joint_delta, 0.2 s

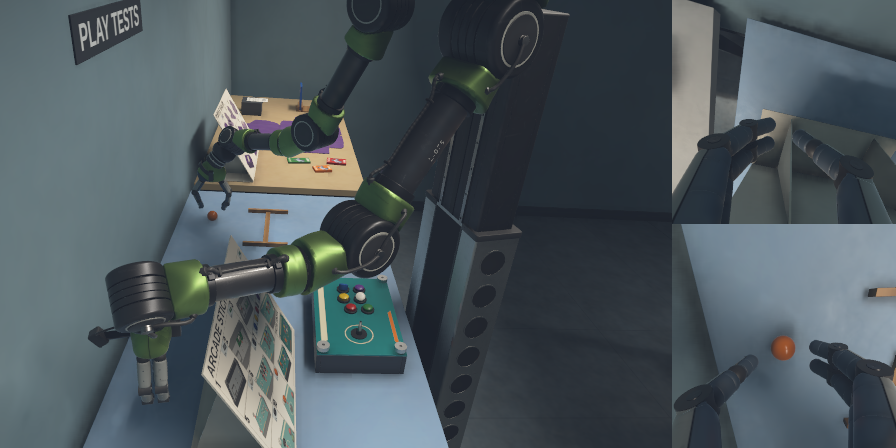R joints 56 20 56 36 -52 118, 429 -640 58, 0 0 -100, -99 17 0, 56, tips 0 -37 146, 12 36 146, -12 36 147. L joints 15 28 68 39 -107 78, 610 292 192, 0 0 -100, -8 -100 0, 18, tips 0 18 145, 12 -17 146, -12 -17 146. Torso joints 844. Base. Camera 577 943 820, -31 -83 -46, -95 31 8

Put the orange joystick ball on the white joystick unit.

R497503487504510495491t500505500i500495500m500495500 L500500500500500500499t500500500i500500500m500500500 B500500500
